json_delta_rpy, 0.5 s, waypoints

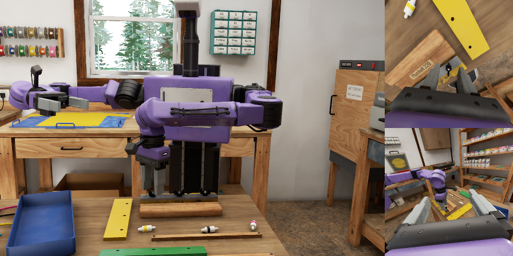R 481 -267 274, 32 95 -7, 95 -31 5, 94. L 501 -19 54, 0 0 -100, -54 -84 0, 43. Camera 1383 243 413, -97 -17 -20, -17 98 2

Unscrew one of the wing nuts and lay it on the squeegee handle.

{"right": {"position": {"x": -0.1, "y": 0.2, "z": -0.1}}, "left": {"position": {"x": 0.1, "y": 0.0, "z": -0.4}, "rotation": {"roll": 0.0, "pitch": 0.1, "yaw": -78.6}}}
